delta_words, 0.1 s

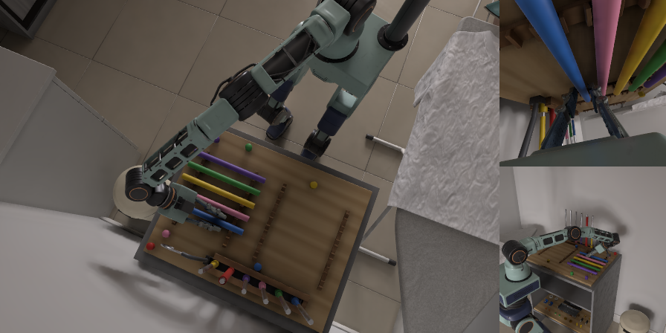R -112 1055 71, 65 71 -28, 40 0 92, 28. Base. Camera 1100, -1 97 22, 100 1 0

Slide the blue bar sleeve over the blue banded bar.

R down 4 tipaway 0 B500500500
